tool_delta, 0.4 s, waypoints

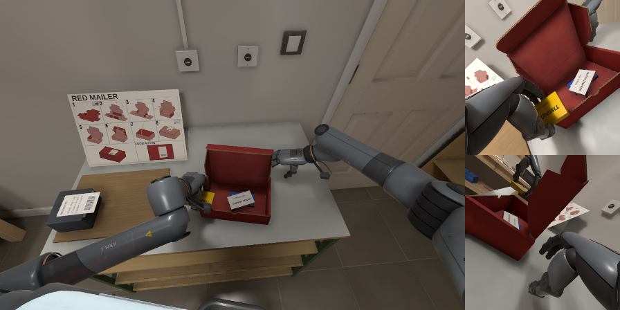R 176 660 468, -26 96 6, -94 -26 22, 62, tips 17 8 124, 27 86 125, 6 86 125, -16 86 121. L -107 591 320, 1 100 -1, -20 -1 -98, 51, tips 17 -13 124, 27 -80 125, 6 -81 125, -16 -82 121. Base. Head 9 50. Camera 1515, 0 76 64, 100 0 0

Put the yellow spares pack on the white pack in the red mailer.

R500500500500500500501t500500500i500500500m500500500r500500500 L618481510500500493485t501483498i499509499m500504499r500502500 B500500500 E500500
